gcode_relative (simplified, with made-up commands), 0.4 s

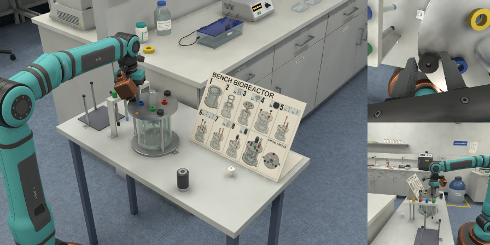R 554 288 200, 1 0 -100, 71 -71 1, 35. Camera -20 -1125 1072, 41 73 -55, 86 -51 -3

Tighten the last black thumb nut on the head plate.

G91 G1 X0.4 Y0.3 Z0.4 A0.0 B0.1 C46.1 S35.0
